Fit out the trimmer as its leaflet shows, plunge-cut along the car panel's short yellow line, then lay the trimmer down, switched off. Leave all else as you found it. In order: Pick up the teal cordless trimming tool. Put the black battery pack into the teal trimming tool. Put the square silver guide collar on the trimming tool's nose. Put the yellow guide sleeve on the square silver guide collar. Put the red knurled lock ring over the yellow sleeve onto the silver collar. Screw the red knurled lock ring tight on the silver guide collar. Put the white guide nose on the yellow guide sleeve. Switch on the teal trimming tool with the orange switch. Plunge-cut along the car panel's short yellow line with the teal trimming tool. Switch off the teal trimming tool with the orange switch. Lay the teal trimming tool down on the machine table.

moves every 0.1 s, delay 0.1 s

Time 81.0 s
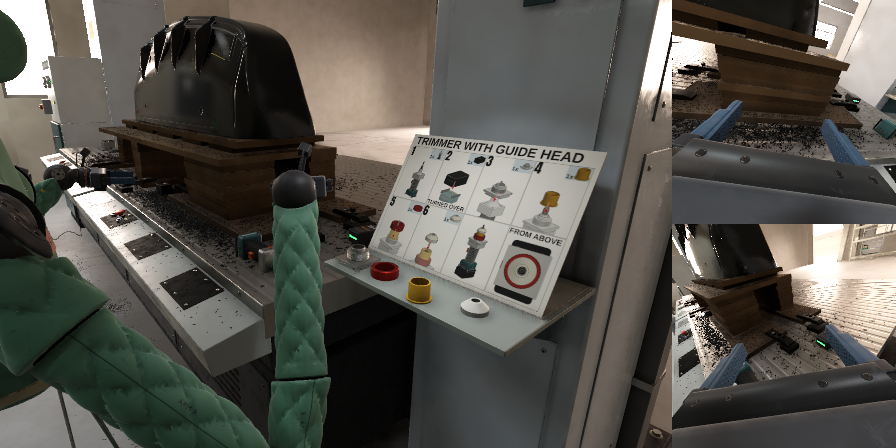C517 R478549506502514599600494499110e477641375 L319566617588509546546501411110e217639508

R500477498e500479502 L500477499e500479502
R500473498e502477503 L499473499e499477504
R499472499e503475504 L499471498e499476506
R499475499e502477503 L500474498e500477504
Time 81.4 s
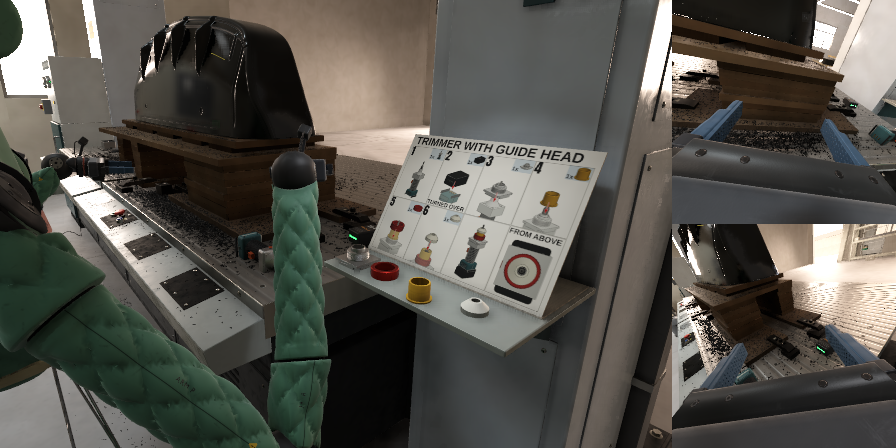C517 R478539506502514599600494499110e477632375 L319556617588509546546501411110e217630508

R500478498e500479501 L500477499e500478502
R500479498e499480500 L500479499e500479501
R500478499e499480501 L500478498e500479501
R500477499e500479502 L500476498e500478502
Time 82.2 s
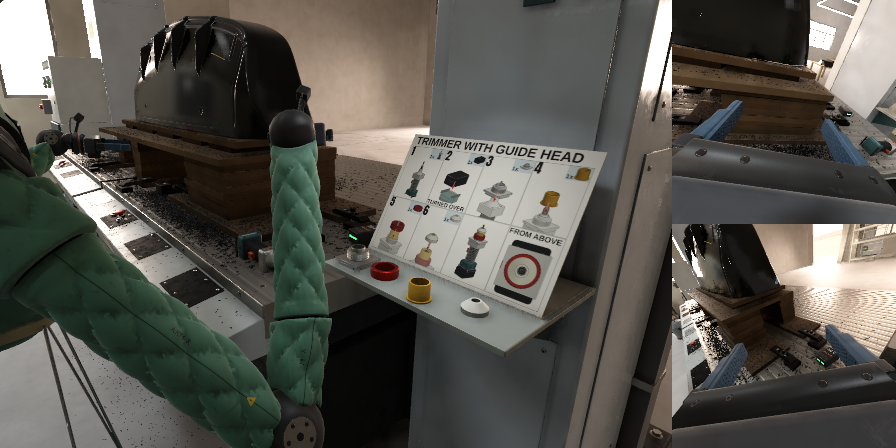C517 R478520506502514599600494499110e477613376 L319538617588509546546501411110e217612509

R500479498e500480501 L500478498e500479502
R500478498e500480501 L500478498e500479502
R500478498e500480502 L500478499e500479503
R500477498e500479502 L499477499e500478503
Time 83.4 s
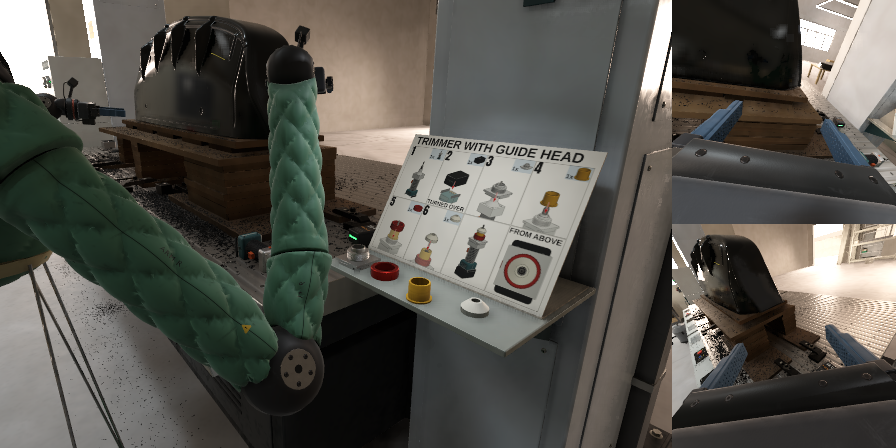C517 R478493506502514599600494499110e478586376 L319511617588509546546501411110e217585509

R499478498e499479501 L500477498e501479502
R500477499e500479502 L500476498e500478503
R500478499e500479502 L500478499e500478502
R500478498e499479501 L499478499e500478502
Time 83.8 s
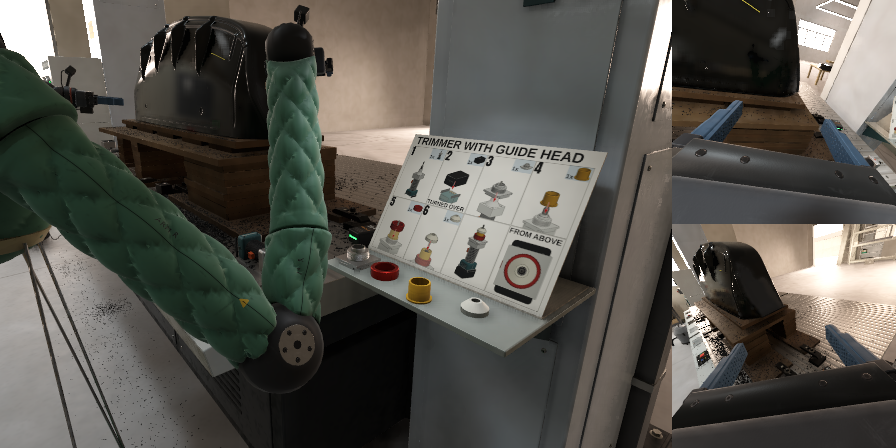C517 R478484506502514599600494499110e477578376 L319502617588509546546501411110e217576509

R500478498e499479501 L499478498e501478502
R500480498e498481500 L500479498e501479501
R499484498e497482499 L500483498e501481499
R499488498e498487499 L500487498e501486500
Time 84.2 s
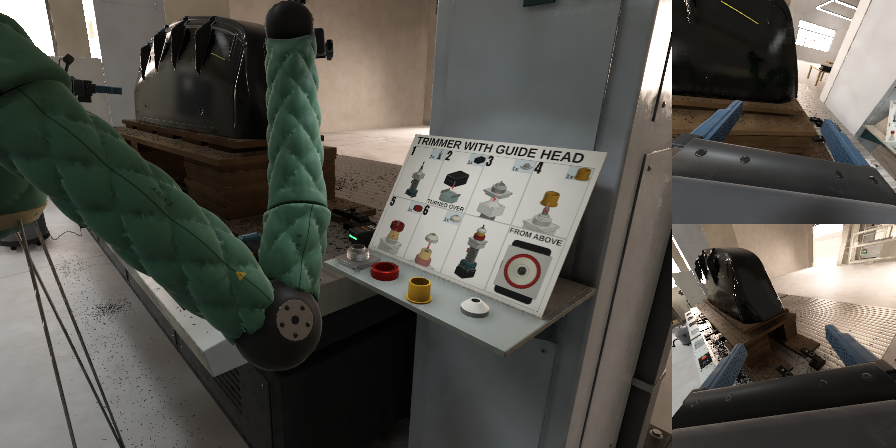C517 R478476506502514599600494499110e477569375 L319493617588509546546501411110e217567508

R500491498e499492501 L500491498e501491502
hold
L499497499
hold
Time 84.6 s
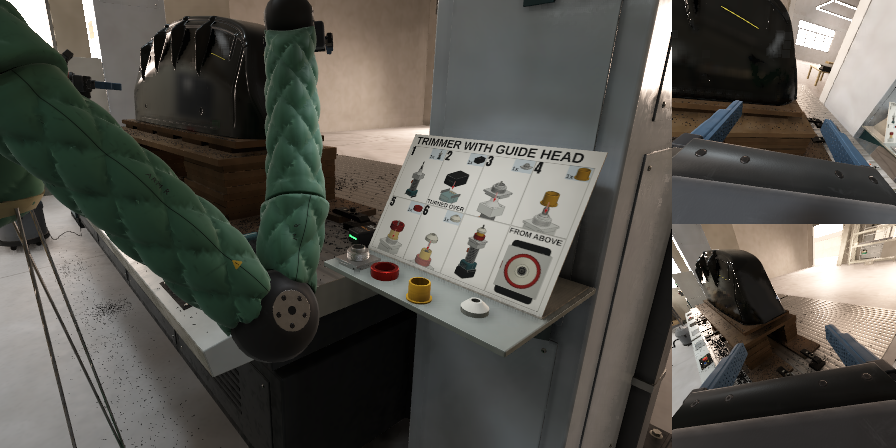C517 R478474506502514599600494499110e476565375 L319491617588509546546501411110e218563507

hold
hold
B500502500
L500498498 B500507502
B499515503
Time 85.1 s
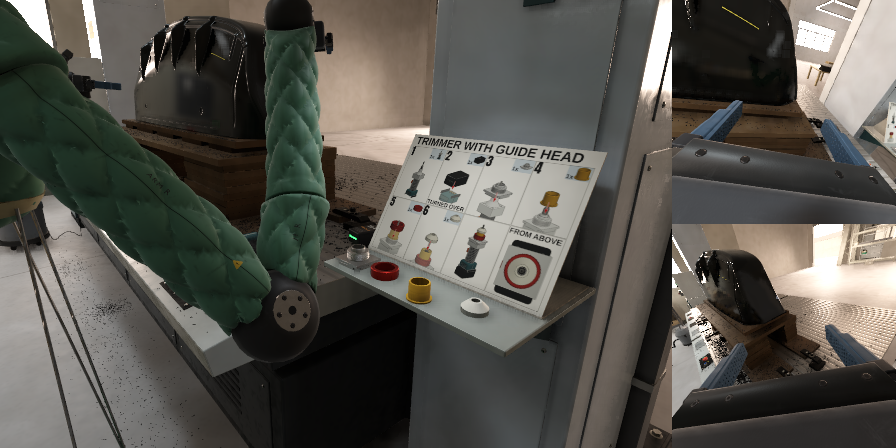C517 R478474506502514599600494499110e476565375 L319491617588509546546501411110e217563508

B498523504
B498530506
B498536508
B498543509
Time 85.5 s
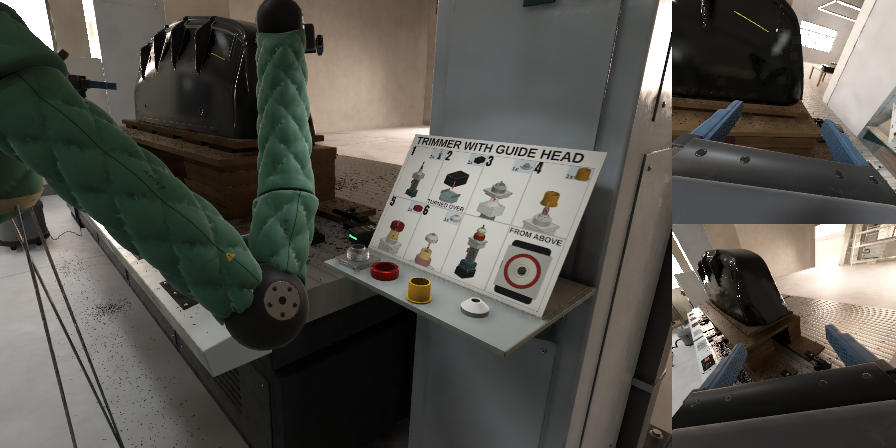C517 R469474517500514599600494500110e468565388 L309491625587509548548501412110e207563515

B497549510
B497550511
B497553512
B496554511
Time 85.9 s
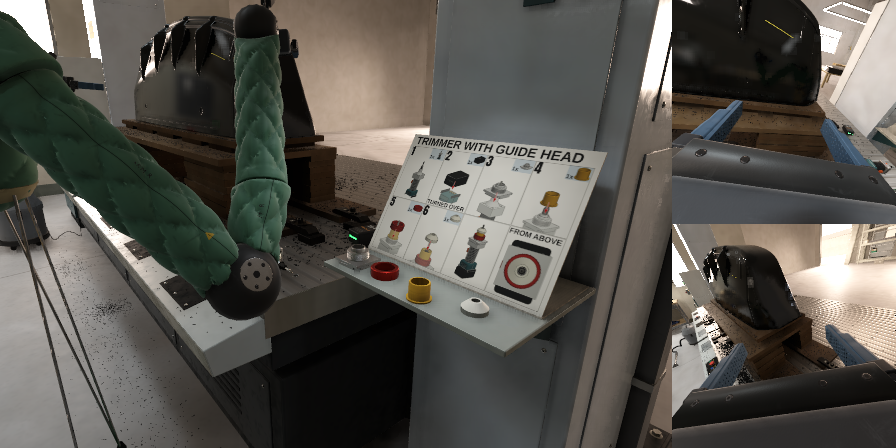C517 R455474535498514599600494503110e458565404 L291491638586509550550501413110e194563525

B496554511
B497553511
B497549510
B497545510
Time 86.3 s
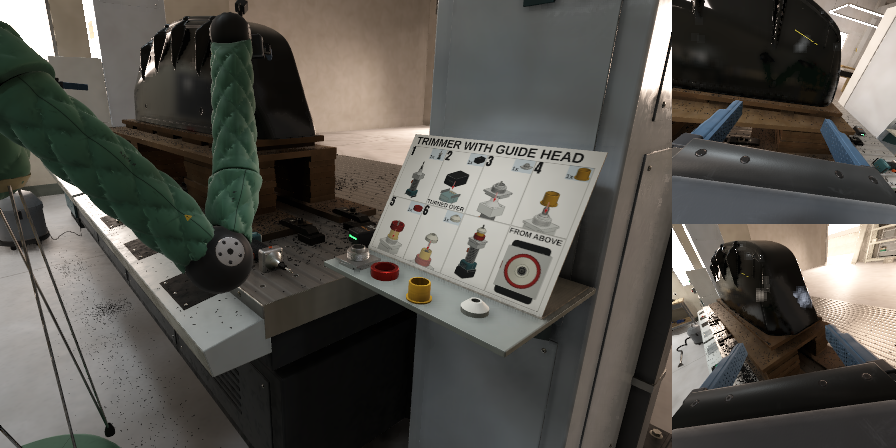C517 R435473556495514599600493506110e444565425 L269491654584509553553501415110e176563537

B498539509
B498531507
B499524505
B499516503
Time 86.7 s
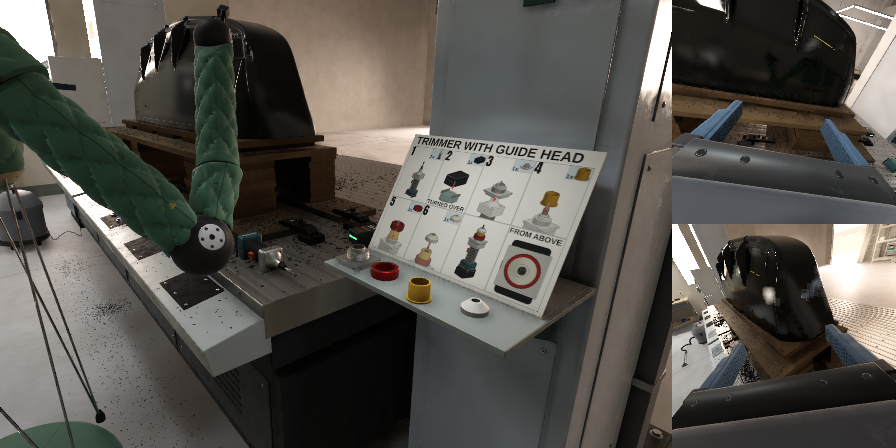C517 R419474573492514599599494509110e431565442 L250491666583509555555501417110e159563547

B499508502
hold
hold
hold
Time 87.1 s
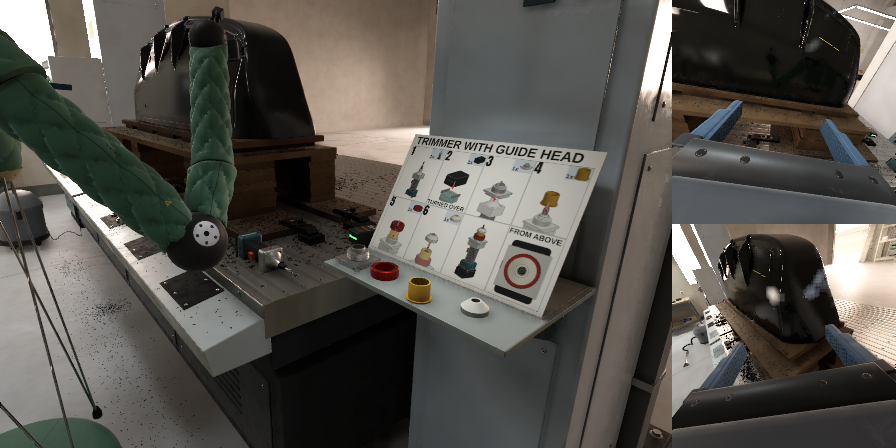C517 R417474575491514599599494510110e429565444 L247491668583509556556502417110e158563548

hold
R504502498498501501480 L504503497500502501476
R512505495495503502500 L513506492500504502500
R523510490492505503500 L523511487501506503500
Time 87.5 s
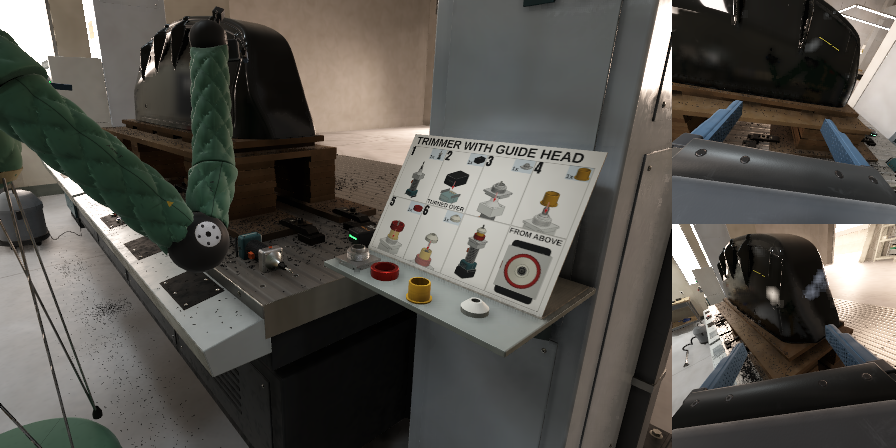C517 R418474576492515599599494509110e430565444 L248492668583510555555502416109e158563548

R531514488489506504500 L531515483501508504500
R537517486487507506500 L538520480501510505500
R540519486486508506500 L543523478501512506500
R540520486485509506500 L545525476501513506500
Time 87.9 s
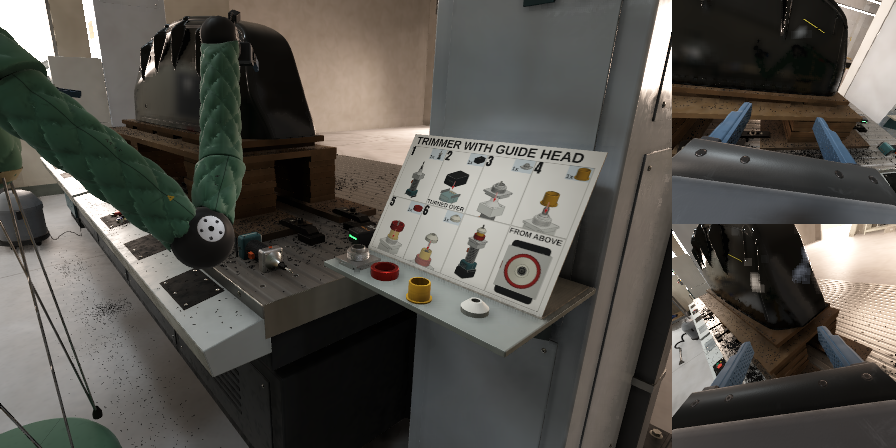C517 R430480571499529596600501501090e434560438 L261499662588514545545505411086e158563549

R540520485485509506500 L544525476501513506500
R540520485485508506500 L543525476502512507500e497492517
R541520484485509506500 L544525475502512507500e496490521
R541520484485509505500 L543525474501512507500
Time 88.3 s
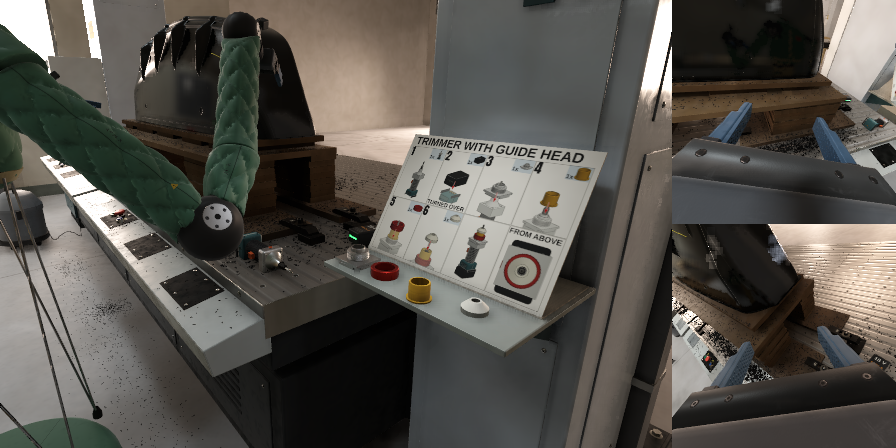C517 R448490566506550587599509487090e441553431 L280510652593522529527511404086e158562554

R541521484485509505500e511485495 L543525473501512508500
R542521484485509506500 L543524473502511508500
R540521484485509506500 L542524474502511508500
R541521483485509505500 L542523473502511508500
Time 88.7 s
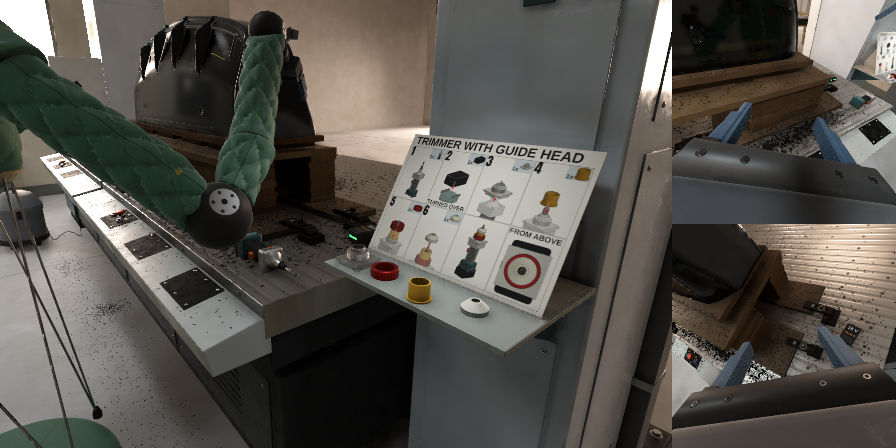C517 R466499560512568572595513472090e445546428 L299522642594531513509515402086e158558564

R542522483485510505500 L542523472502510509500
R542522483486510505500e509487504 L542523471502510509500
R542523483486510505500 L541522471502510509500
R542524484485510505500 L541521470502510510500
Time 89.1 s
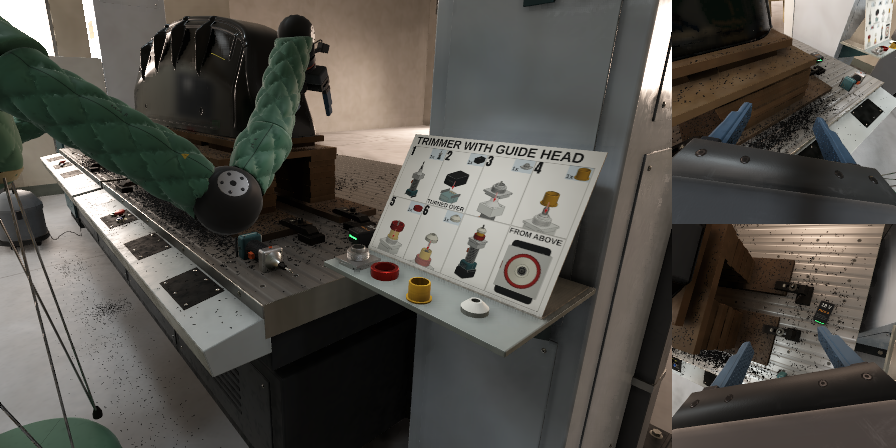C517 R484509554515583554589513456090e450539427 L318532631591543500492518402086e161553580

R541524485486510505500 L540520470503509510500
R541525486487510505500e513476503 L539519470503508510500
R538527488488511504500e512477503 L537517470503507510500e548515533
R536531489489513502500e507488509 L538516467503507511500e559525527
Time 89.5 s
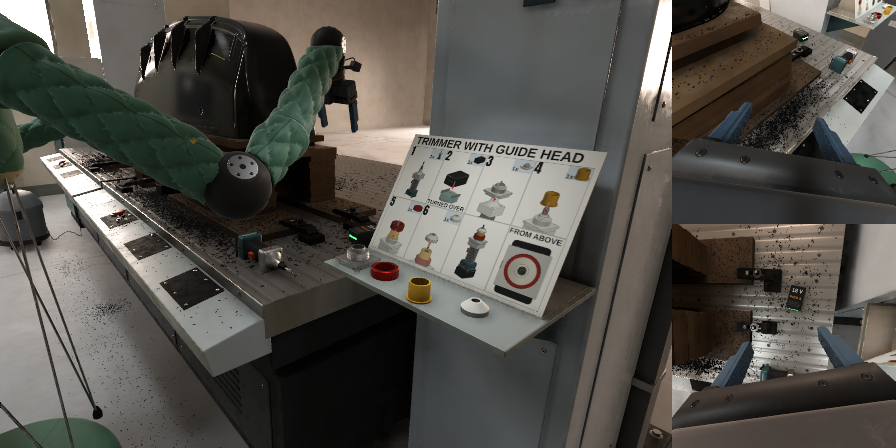C517 R502521548513593533581509442090e454531428 L336542619583555490476519405086e172550599

R530537493492514500500 L538516466502507511500e563525525
R531538494496515497500 L538514466503506512500e567522524
R532537494499515495500 L538513465503506513500e571522520
R529532494502513494500 L537510465503505512500e574520516
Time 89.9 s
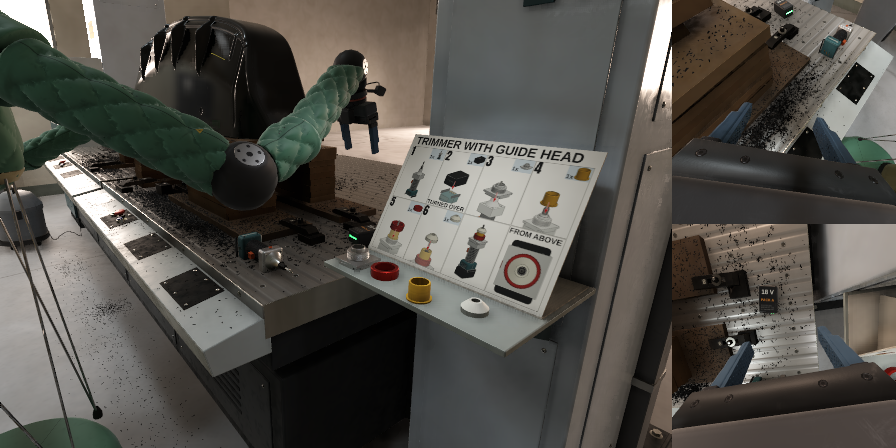C517 R517536545518597518567501425090e455529429 L353550605571569485464517408086e197559609

R524528495503511494500 L537509463503505513500e578519512
R517519496503508495500 L536508462503504513500e579517508
R511511498503505496500 L537505462503504513500e581513505
R504505499502503498500 L536505464502504512500e578509502
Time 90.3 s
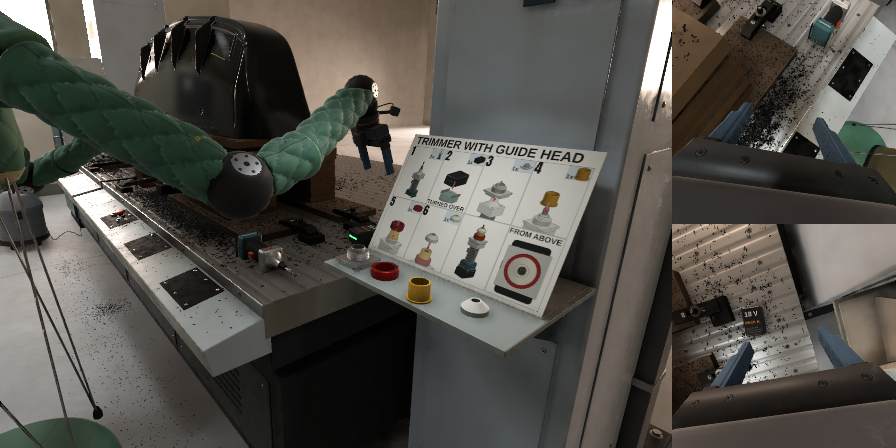C517 R528549543527595516554499416090e453533428 L369555589555582484455514412086e228567615

R500500500501501499500 L536503464502504512500e578506498
L535503465503504511500e575503494
L536502465503505511500e572498494
L538504466503505510500e567482507
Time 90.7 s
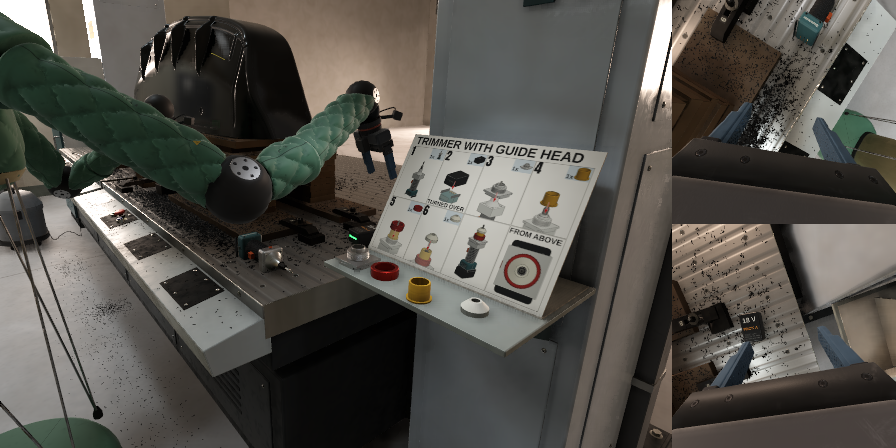C517 R530551543529594517552500414090e453534428 L388558572537592485446508416086e268570614

L539505467503506509500e565464521
L540507470503507508500e562462519
L539509471503507507500e560468507
L539513471504507507500e557471500
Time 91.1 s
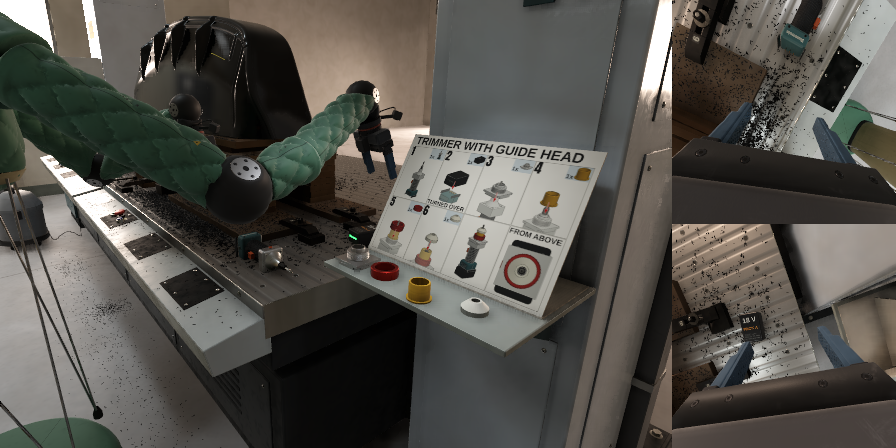C517 R530551543529594518552500414090e453534428 L404560560524596487439504421086e288559619

L539516473504508506500e554479490
L537520475504508506500e549489480
L536524476505508506500e546494474
R498497500 L533529478506507505500
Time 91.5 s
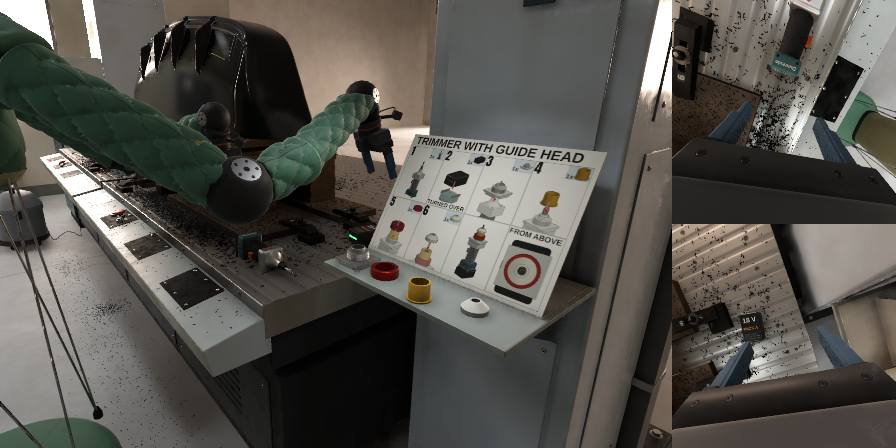C517 R530551543529594518552500414090e453534428 L421568548512599491430502429086e311550616

L528533479505506505500
L520533483505505505500
L512529487504503504500
L506523491503501503500
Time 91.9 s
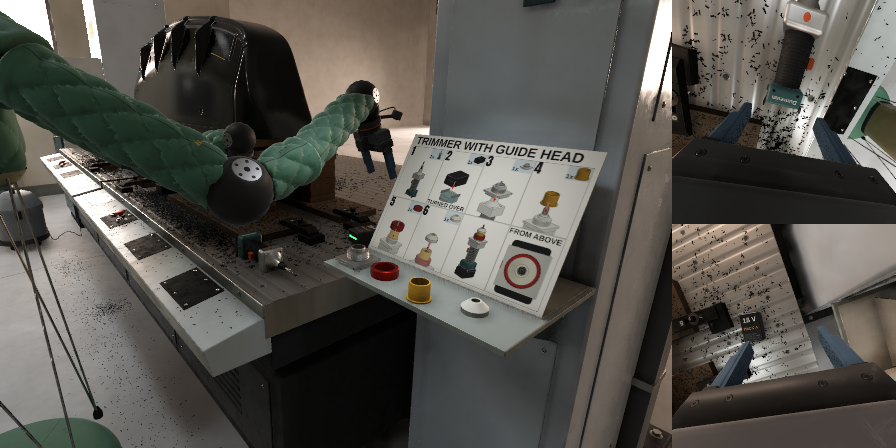C517 R530551543529594518552500414090e453534428 L434582539502600499424501436086e327548606

L502515495502500502500
L500507497
hold
hold
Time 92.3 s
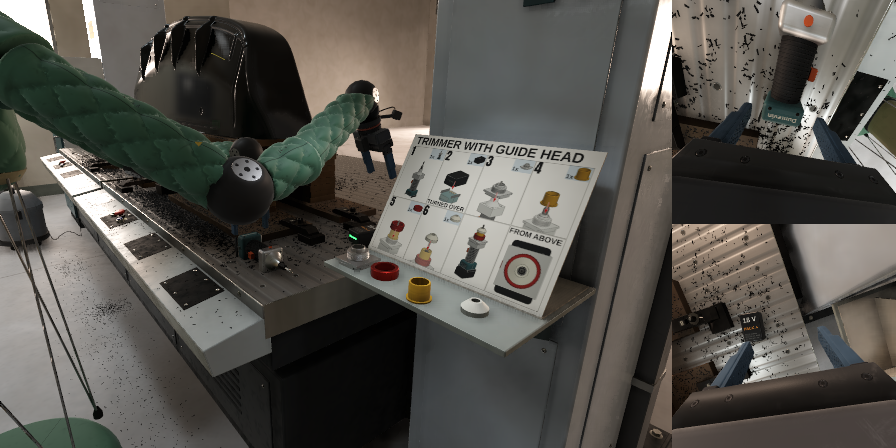C517 R529551543529594518552500414090e453534428 L436590536498600502423500436086e330549602

hold
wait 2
R497497501 L498497501
R497496501 L497497501
hold
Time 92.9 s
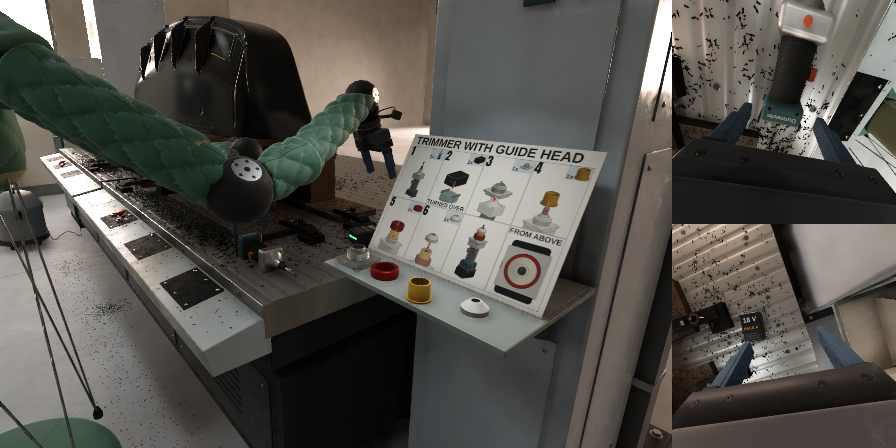C517 R529550543529594518552500414090e453534428 L436590536499600502423500436086e330549602

R498497500
L499498500
hold
L499502500500501500505e503503495
L498509500e501505494
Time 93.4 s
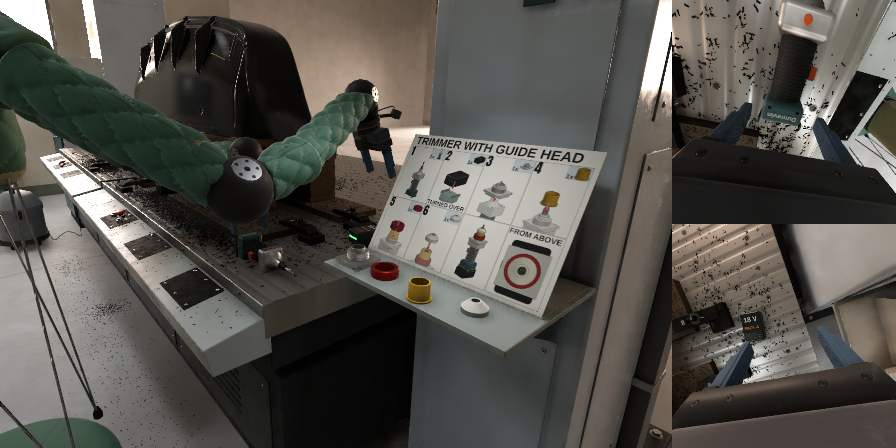C517 R529550543529594518552500414090e453534428 L436590536499600502423500436086e330548602

L498517500e500507493
L498524501500501500500e499507493
L498528501500501500497e499508493
L498525502e499507493
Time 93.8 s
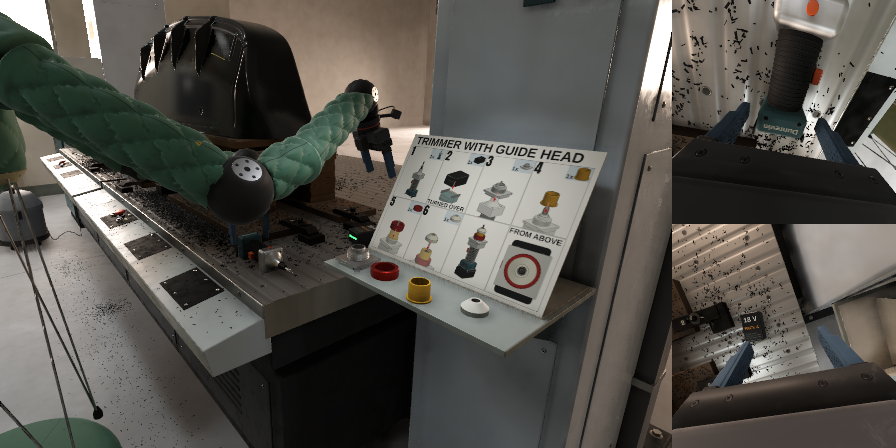C517 R529550543529594518552500414090e453534428 L435599537498600502422500438091e328551600

L498521501e500506493
L498516500e501505493
L499511500
hold
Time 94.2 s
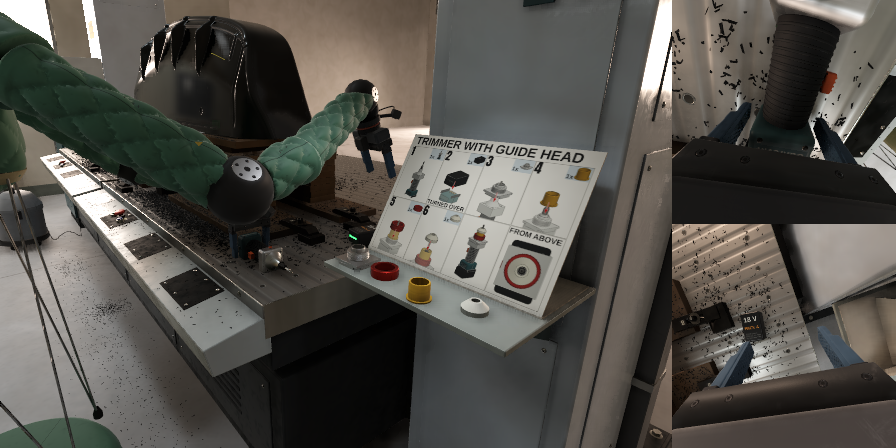C517 R529550543529594518552500414090e453534428 L435608537498600502422500438088e326554599

hold
L499498500500500500460
L499498500500500500460
L499498500500500500460
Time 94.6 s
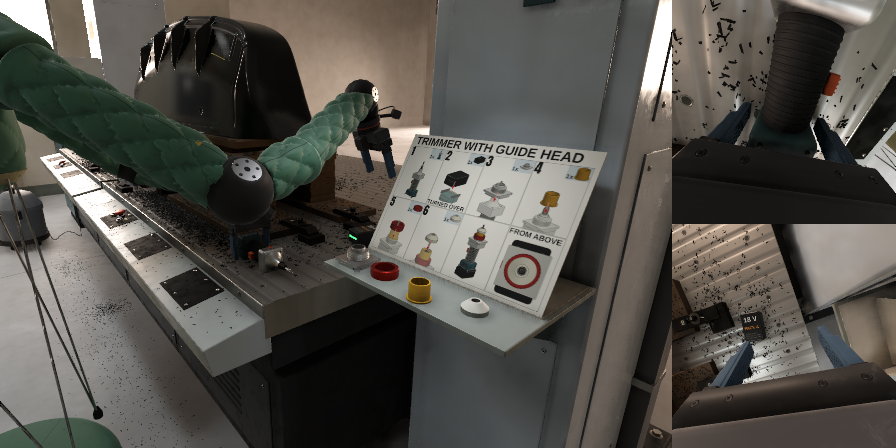C517 R529550543529594518552500414090e453534428 L435609537498600502422500438086e326555599

L498499500500500500460
L498499500500500500490
L498499500500500500490
L498499500500501500490
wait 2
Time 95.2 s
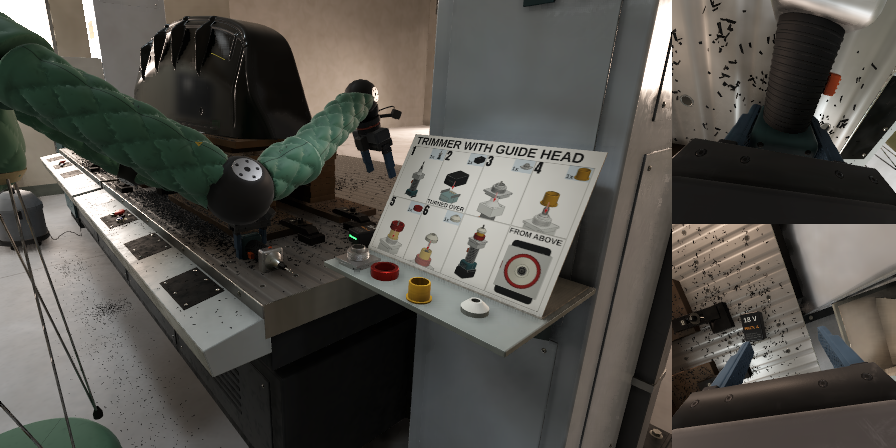C517 R529550543529594518552500414090e453534428 L435609537498600502422500438064e326555599

hold
hold
L499491500
L499482500500500500500
L500469499
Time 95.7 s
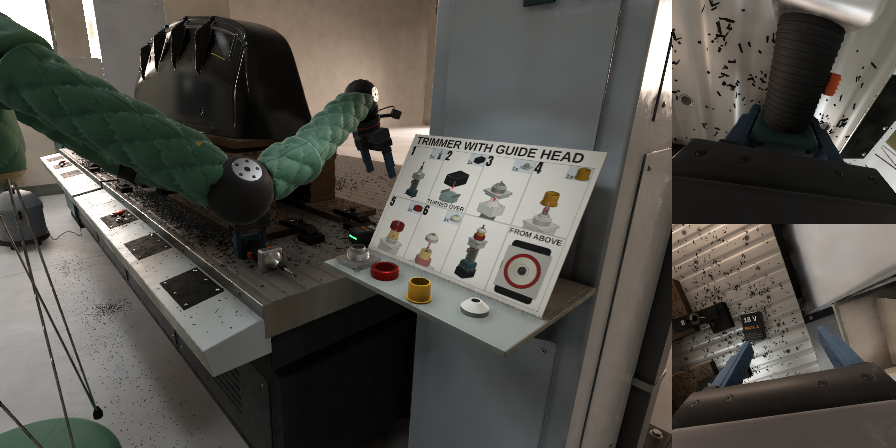C517 R529550543529594518552500414090e453534428 L435608537498600502422500438064e326554599

L499459499498498499500
L498448501497496499500e506491504
L496444504496493500500e508482511
L496446507494489502500e512465523
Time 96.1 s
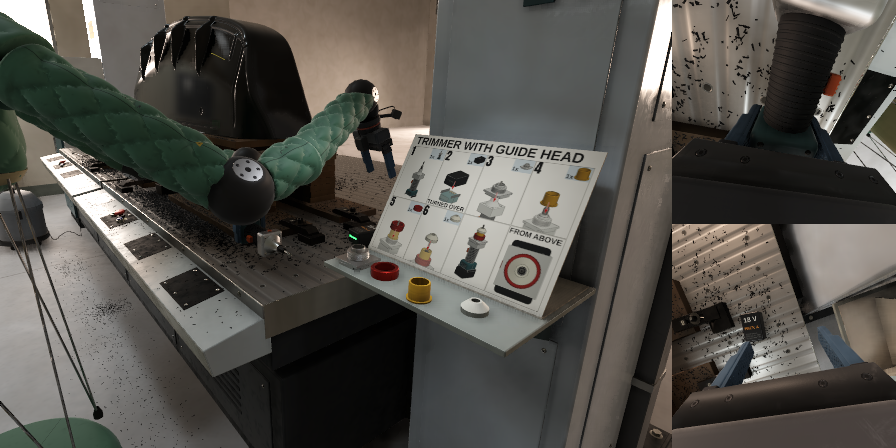C517 R529550543529594518552500414090e453534428 L435593537497600502423499436064e328550602

L495449509493486503500e510460527
L494457510492484503500e504466524
L494463510492483502500e499478518
L494466510492483502500e496485515
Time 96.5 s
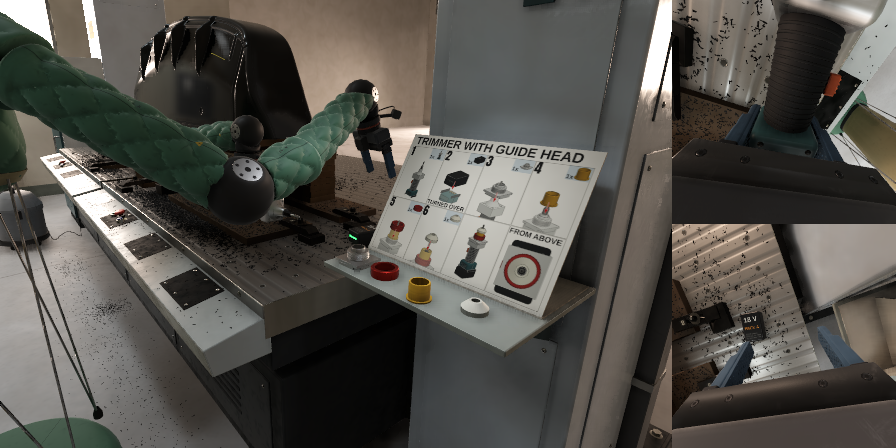C517 R529550543529594518552500414090e453534428 L433574541493600493437490423064e331536612

L493468510491483503500e495483516
R498498500500497500500 L494467510491483503500e494485515
R498500502499494500500 L495468511492484502500e493494510
R498502503498490499500 L495470510492484502500e492501506
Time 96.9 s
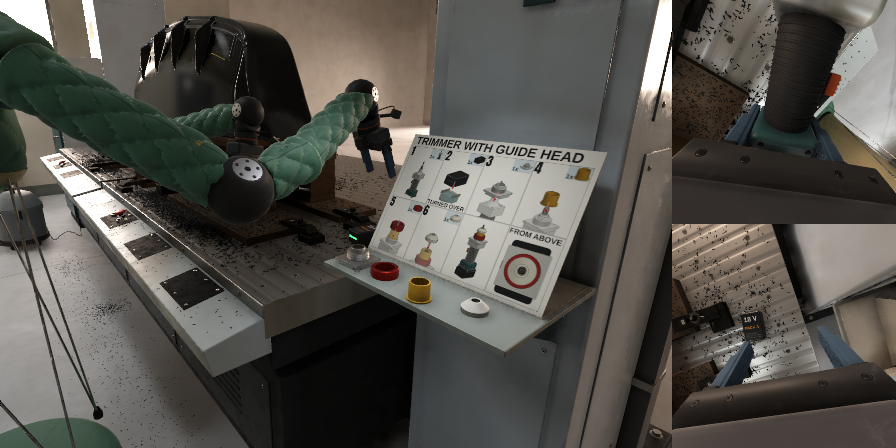C517 R529550543529594518553500415090e453534427 L430561545491598480459478411064e328529620

R497503505497487499500 L495468511492483503500
R497503506497484499500 L495468511492483503500
R496504506497482499500 L496468510492484502500
R496505506497482500500 L498469509493484502500
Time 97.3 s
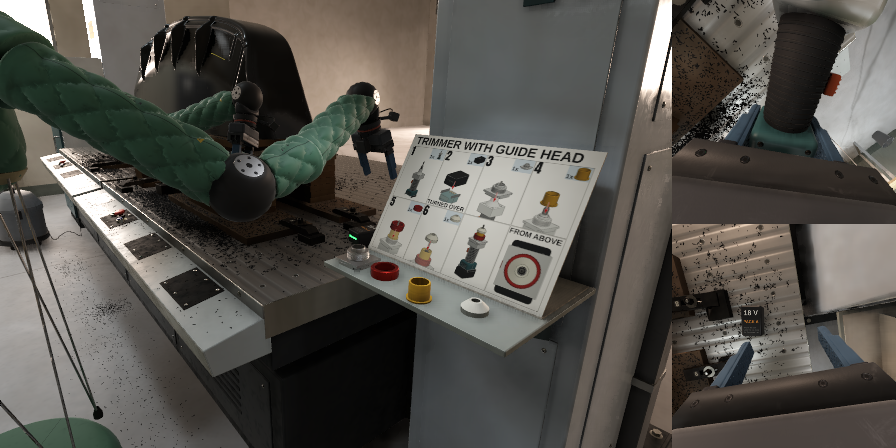C517 R528553546526595520570496429090e454532428 L429548551493594465487465407064e322529624

R496505506497482500500 L500470509493484502500
R496504506497482499500 L503471509493484502500
R497504506497482499500 L505471509492484502500
R497504506497482499500 L507471508492483502500
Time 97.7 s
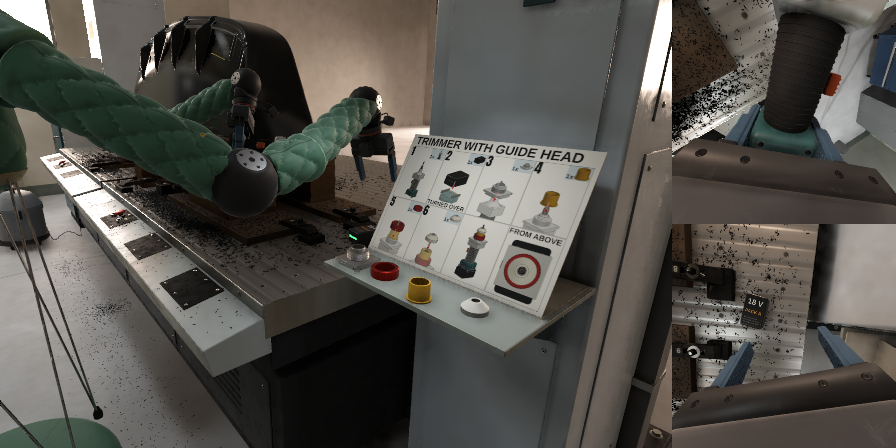C517 R528555548521595521585493448090e455530428 L429538554497590456509457410064e321528626

R496504506497482499500 L509473508493484502500
R496504506497482499500 L512473507493484502500
R496504506497482500500 L514473506493484502500
R497504505497482500500e501500517 L516474506493484502500e509501493
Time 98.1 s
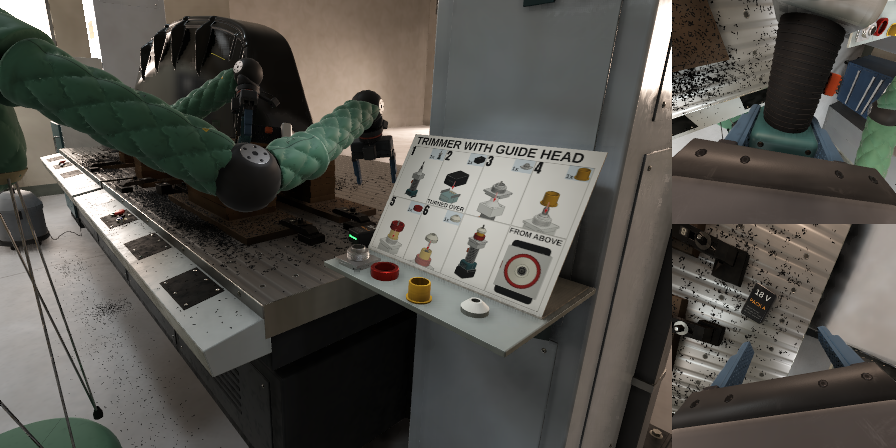C517 R527558551517596522596489473090e456528430 L434527557504584446533448421064e320528626

R496504505497482499500 L518474506494484502500e511500492
R496505505497482499500 L520476506494484502500e512497493
R497504505497482499500 L521475506493483502500e512495494
R497504505497482499500 L521475505493483502500e512495494
